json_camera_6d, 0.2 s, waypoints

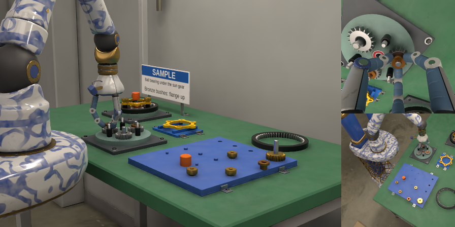R -184 28 1455, 1 98 22, -60 -17 78, 23, tips 0 -19 146, 18 9 146, -17 10 146. Base. Camera 1223, 0 -98 -22
{"arm": {"position": [-0.184, 0.028, 1.455], "rotation": [-0.796, 0.137, -0.589, -0.605, -0.170, 0.778], "gripper": 0.023, "thumb": [0.000, -0.019, 0.146], "index": [0.018, 0.009, 0.146], "middle": [-0.017, 0.010, 0.146]}, "base": [0.000, 0.000, 0.000]}

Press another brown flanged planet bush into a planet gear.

{"arm": {"position": [-0.184, 0.016, 1.453], "rotation": [-0.796, 0.140, -0.589, -0.605, -0.178, 0.776], "gripper": 0.029, "thumb": [0.000, -0.022, 0.145], "index": [0.021, 0.011, 0.145], "middle": [-0.019, 0.012, 0.146]}, "base": [0.000, 0.000, 0.000]}
